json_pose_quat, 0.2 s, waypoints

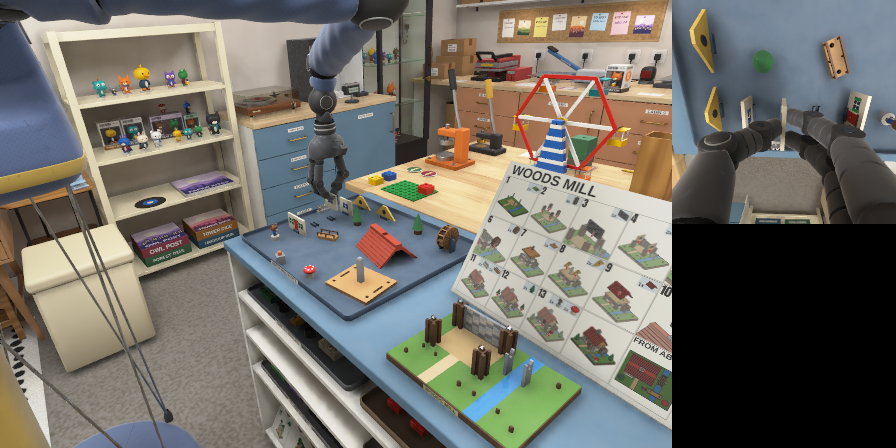R 766 -194 96, 0 0 -100, -98 20 0, 0, tips 0 -12 176, 15 9 178, -15 10 178. Camera -46 -1036 544, 63 64 -43, 69 -72 -7
{"arm": {"position": [0.766, -0.194, 0.096], "rotation": [0.001, -0.633, 0.774, -0.002], "gripper": 0.000, "thumb": [0.000, -0.012, 0.176], "index": [0.015, 0.009, 0.178], "middle": [-0.015, 0.010, 0.178]}}

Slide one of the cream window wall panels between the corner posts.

{"arm": {"position": [0.752, -0.228, 0.134], "rotation": [-0.003, -0.599, 0.801, -0.002], "thumb": [0.000, 0.008, 0.166], "index": [0.015, -0.006, 0.170], "middle": [-0.015, -0.006, 0.171]}}
